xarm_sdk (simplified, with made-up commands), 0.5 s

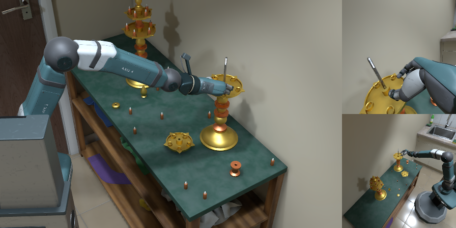R 295 -636 290, 72 -43 -55, -51 -86 0, 24, tips 15 20 124, 16 74 125, 7 44 74. Base. Camera -988 -404 1253, 76 -3 -65, -4 -100 0
arm.set_servo_cartesian([295.2, -635.6, 289.8, 179.8, -57.0, -30.7])
arm.set_gripper_position(211)
arm.move_thumb(15.1, 19.7, 124.3)
arm.move_index(15.6, 73.5, 125.0)
arm.move_middle(6.6, 43.6, 74.1)
base.move(0.0, 0.0, 0.0)

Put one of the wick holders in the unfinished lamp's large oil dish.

arm.set_servo_cartesian([203.5, -678.5, 265.4, 179.3, -44.8, -33.7])
arm.move_thumb(15.2, 19.8, 124.3)
arm.move_index(15.6, 73.6, 124.9)
arm.move_middle(6.6, 43.7, 74.2)
